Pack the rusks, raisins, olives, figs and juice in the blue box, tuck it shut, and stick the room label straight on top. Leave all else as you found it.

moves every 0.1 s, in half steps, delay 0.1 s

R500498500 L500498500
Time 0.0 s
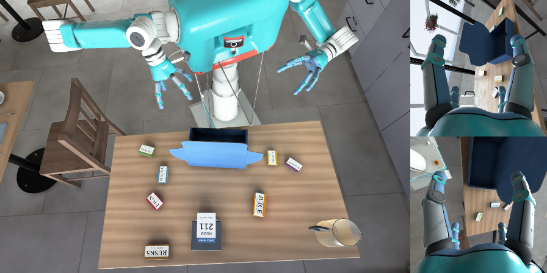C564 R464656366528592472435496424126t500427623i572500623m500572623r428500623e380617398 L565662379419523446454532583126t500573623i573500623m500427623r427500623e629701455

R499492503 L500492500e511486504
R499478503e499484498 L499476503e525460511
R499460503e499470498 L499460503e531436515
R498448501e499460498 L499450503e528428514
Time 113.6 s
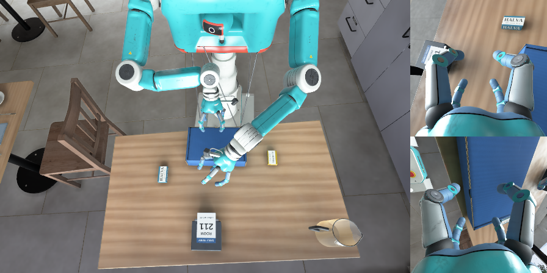C564 R492704359498591458426470440085t500451623i549500623m500549623r451500623e421658389 L487696303436567462430468564070t500542623i541500623m500458623r458500624e572662376

R501454502 L500454500
R501440502 L501440502
R501440502 L501440502
R500450500 L500450500
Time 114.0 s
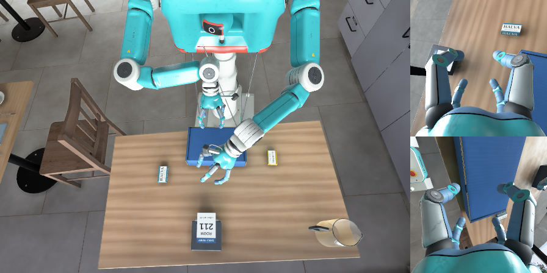C564 R493694359498591458426470440085t500451623i549500623m500549623r451500623e422655388 L487687303436567462430468564070t500542623i541500623m500458623r458500624e573659375

R501468502 L500466500
R501482502 L501482502
hold
hold
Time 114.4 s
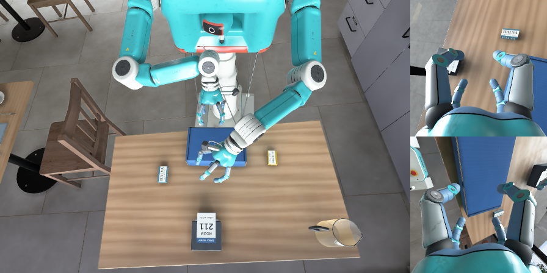C564 R493689359498591458426470440085t500451623i549500623m500549623r451500623e422652386 L487681303436567462430468564070t500542623i541500623m500458623r458500624e573656374

hold
B504500500
B517500500
B532500500
R499502494500500500500 B542500500
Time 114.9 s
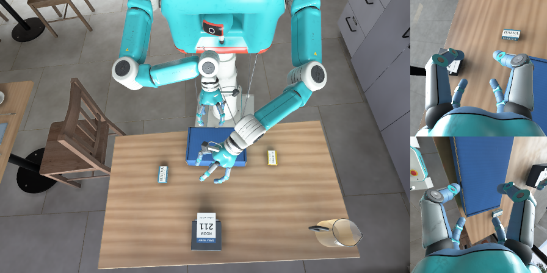C564 R492688357498591458426470440085t500451623i549500623m500549623r451500623e422652383 L487680301436567462430469564070t500542623i541500623m500458623r458500624e573656370

B544500500
B540500499
R500496504 B529500499
hold
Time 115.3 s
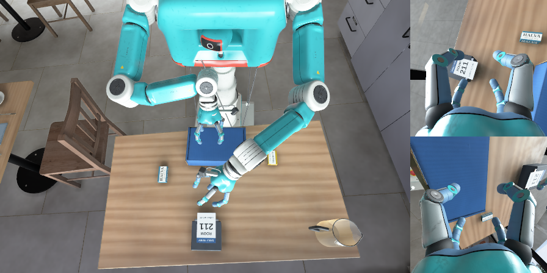C564 R491689338498591458426470440085t500451623i549500623m500549623r451500623e420652365 L485681282436567462430468564070t500542623i541500623m500458623r458500624e571656353

hold
hold
hold
hold
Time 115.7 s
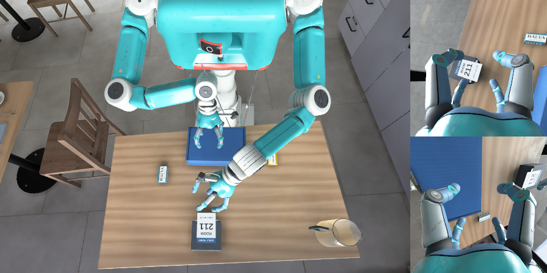C564 R490688335498590458426470440085t500451623i549500623m500549623r451500623e420652362 L484680280436567462430469564070t500542623i541500623m500458623r458500624e571656349

hold
hold
hold
hold
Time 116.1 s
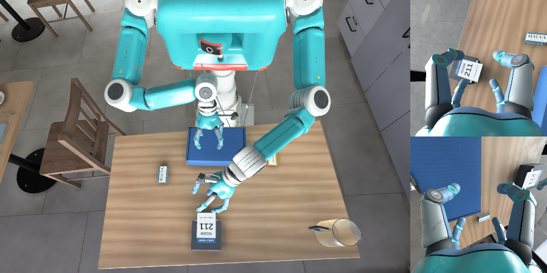C564 R490689335498591458426470440085t500451623i549500623m500549623r451500623e420652362 L484681279436567462430468564070t500542623i541500623m500458623r458500624e571656349

hold
R496500480496496500500t500505500i494500500m500495500r505500500 L523496512498502496500
R490506454490490498500t500512500i488500500m500488500r512500500 L546494521494506492500
R486514434485484496500i488500500m500488500r512500500 L569492528490512483500
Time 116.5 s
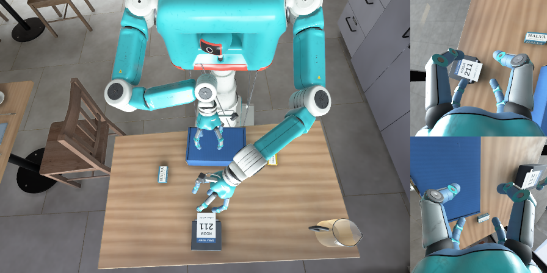C564 R490689333498590457426469440083t500452623i548500623m500548623r452500623e419651362 L486681280436567462430469564070t500542623i541500623m500458623r458500624e573656350

R481518423478478495500t500512500i488500500m500488500r512500500 L579490535488516477500
R479518422475476493500t500512500i488500500m500488500r512500500e456504513 L582488538487518475500
R480520426474476492500t500512500i488500500m500488500r512500500e456504515 L580488537486518473500
R482522429474476492500t500504499i494500499m500493499r506500499 L575488535486518473500
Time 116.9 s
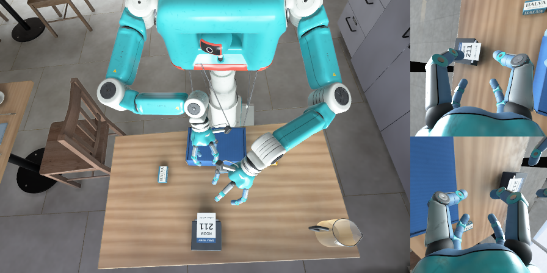C564 R486693317508583445435463434053t500467623i533500623m500534623r466500623e411652365 L503679286443573462434486573070t500542623i541500623m500458623r458500624e589657351

R481522432473476492500t500512495i483500494m500482493r517500494 L568488535484518474500
R482526434473476494500t500502499i498500499m500497499r502500499 L567490538484518474500
R483528433473478492500t500508498i490500497m500489497r511500497 L568490540486516473500e561476519
R484532430473478492500t500497502i505500503m500505503r496500503 L566492545486516473500e561474523
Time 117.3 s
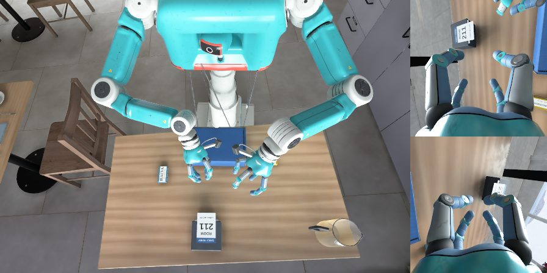C564 R482699301523570433445453431028t500478621i520500620m500520620r480500620e405656368 L518678294453578459443508582070t500542623i541500623m500458623r458500624e603653355

R484536430473478492500t500502500i496500500m500495499r505500499 L564494550484516474500e561476528
R489536437475482493500t500496502i505500503m500506503r494500503 L563498557484516474500
R494538446481486496500m500505502 L559504564486514473500
R499528459488490497500r495500502 L547506562488512477500
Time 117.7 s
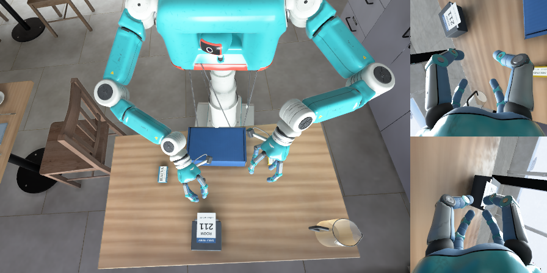C564 R479707285537555425453442434028t500478622i520500622m500519621r480500621e405661371 L533677304464581454457529585070t500542623i541500623m500458623r458500624e617648361

R503518472493496499500 L539510557490510483500
R505504487 L527508545496506491500
Ri501500500 L514506531498502496500
L505502515
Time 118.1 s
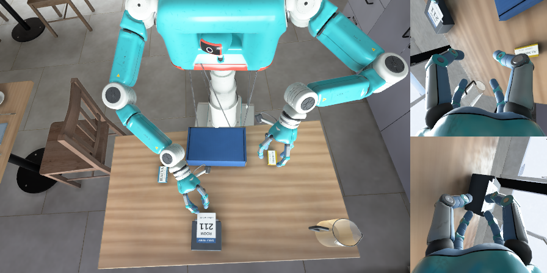C564 R480711279541550424455438435035t500476623i524500623m500524623r476500623e410664370 L542680315471582450467540585070t500542623i541500623m500458623r458500624e625646367

hold
L501496502
hold
hold
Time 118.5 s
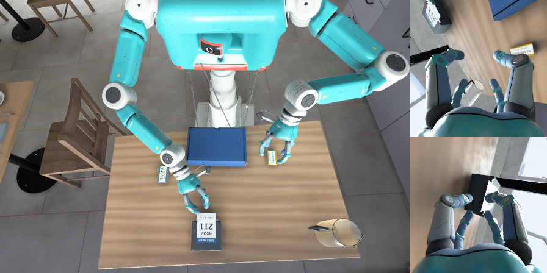C564 R480711279541550424455438435035t500475623i525500623m500524623r476500623e410664370 L543680317471582450468541585070t500542623i541500623m500458623r458500624e626646368

hold
R509496485
R517496470t500504500i495500500m500495500r505500500
R522496466t500505500
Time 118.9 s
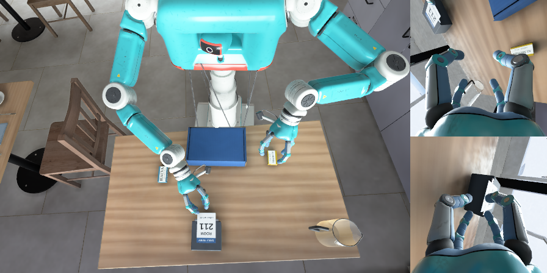C564 R480711277541550424455438435035t500475623i525500623m500524623r476500623e411664370 L543680317471582450467541585070t500542623i541500623m500458623r458500624e626646368

R518498472t500505500i494500500m500494500r506500500
R511496484t500505500i494500500m500494500r506500500
R505496496t500505500i494500500m500494500r506500500
Rt500505500i494500500m500494500r506500500
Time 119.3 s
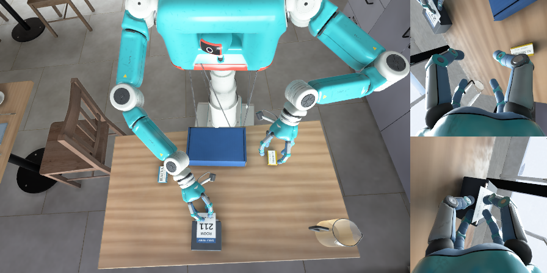C564 R484711271541550424455438435024t500481623i519500624m500519624r482500624e419661366 L543680317471582450467541585070t500542623i541500623m500458623r458500624e626646368

Rt500505500i494500499m500494499r506500499
Rt500505500i494500499m500494499r506500499
Rt500505500i494500500m500494500r506500500
Rt500505500i495500500m500495500r505500500
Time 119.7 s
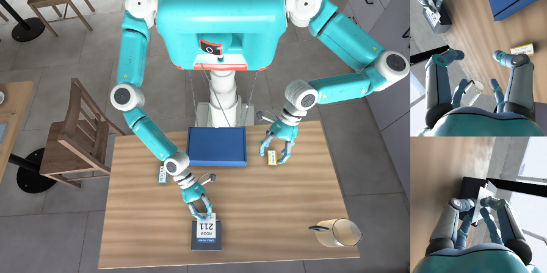C564 R484711271541550424455438435010t500488623i512500623m500512623r488500623e419661366 L543680317471582450467541585070t500542623i541500623m500458623r458500624e626646368

Rt500505500i500500499m500500499r501500500
Rt500507499i501500499m500501499
Rt500504497i494500497m500494497r507500497
Rt500507495i488500495m500488495r511500494
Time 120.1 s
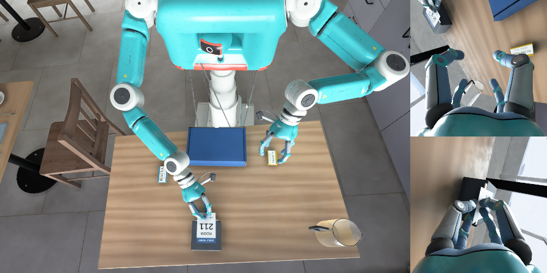C564 R484711271541550424455438435006t500491624i511500623m500511623r490500624e419661366 L543680317471582450467541585070t500542623i541500623m500458623r458500624e626646368

R497498499500500500500t500509493i483500492m500484492r515500491
R498490501e496486495
R498480501t500509495
R497474503
